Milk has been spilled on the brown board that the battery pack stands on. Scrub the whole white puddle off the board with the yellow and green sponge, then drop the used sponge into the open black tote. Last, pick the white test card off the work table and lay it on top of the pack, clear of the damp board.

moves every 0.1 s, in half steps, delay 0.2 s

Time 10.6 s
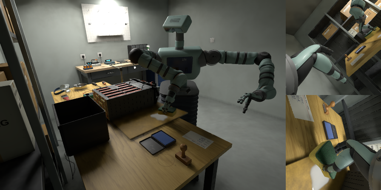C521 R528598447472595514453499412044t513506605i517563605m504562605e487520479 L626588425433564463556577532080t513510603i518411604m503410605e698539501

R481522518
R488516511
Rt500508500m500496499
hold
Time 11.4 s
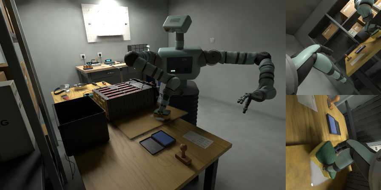C521 R523605451472595514456501410042t513507605i517563605m503561606e482524481 L626588425433564463556577532080t513510603i518411604m503410605e698539501

R494518501
R483514493
R467508488
R454502496
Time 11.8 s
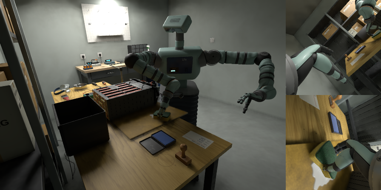C521 R522608450472595514456501410041t513507605i517562605m503560605e482527481 L626589425433564463556577532080t513510603i518411604m503410605e698539501

R452500511
R463500531
R478500548
R496500557e491502506
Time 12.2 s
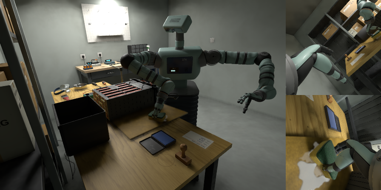C521 R513608452472595514457500410041t513507605i517562605m503560605e474527485 L626589425433564463556577532080t513510603i518411604m503410605e698539501

R509500559
R523500556500500500500
R533500548m500496499
R542498535
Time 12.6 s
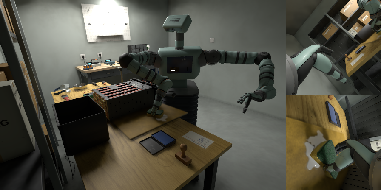C521 R516609465472595513457500410041t513508605i517562605m503561605e475526484 L626588425433564463556577532080t513510603i518411604m503410605e697539501

R548498522
R544500498
R536498474
R520498455
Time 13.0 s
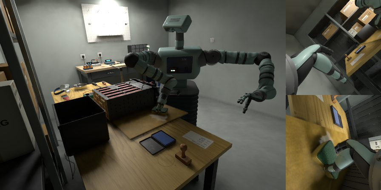C521 R524609467472595514457500410041t512508605i517562605m503560605e485526480 L626589425433564463556577532080t513510603i518411604m503410605e697539501

R502498449
R486498448
R475500450
R464498457e465518513
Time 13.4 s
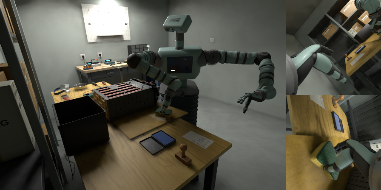C521 R526609456472595514456501410041t512507605i517561605m503560605e485528480 L626589425433564463556577532080t513510603i518411604m503410605e697539501

R454498468
R451500487
R452498507
R461500530
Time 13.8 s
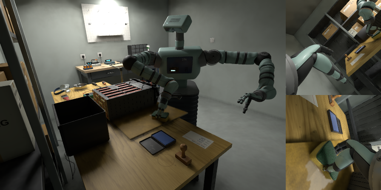C521 R516609449472595514456501410041t513507605i517561605m503560605e477530483 L626589425433564463556577532080t513510603i518411604m503410605e697539501

R475500548
R494500556
R508500558
R522500558
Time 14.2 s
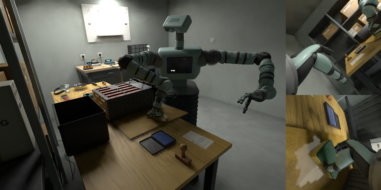C521 R512609457472595513457500410041t513507605i517562605m503560605e472528486 L626588425433564463556577532080t513510603i518411604m503410605e697539501

R531500551
R541498539i500496500
R548498525
R545498501
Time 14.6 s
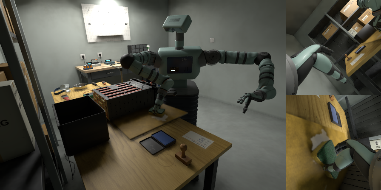C521 R519609467472595513457500410041t513508605i517562605m503560605e478527482 L626588425433564463556577532080t513510603i518411604m503410605e697539501

R539500478t501507499
R522500459
R504498450t501506500i500498500
R488498449t501506500m500497500
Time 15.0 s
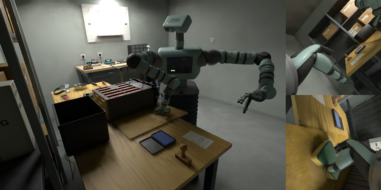C521 R527609463472595514456500410041t512507604i517561605m503560605e486528479 L626588425433564463556577532080t513510603i518411604m503410605e697539501

R479494452t501505500
R474480464t501505500i500499500
R472462477
R472442489t500505500m500497499e467470517
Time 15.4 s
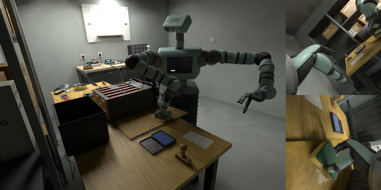C521 R523606451472595514456501410043t513506604i517562606m503560606e482528481 L626589425433564463556577532080t513510603i518411604m503410605e697539501

R468426494
R458414494t500504500
R453408491
R461424494499500502500t500506500
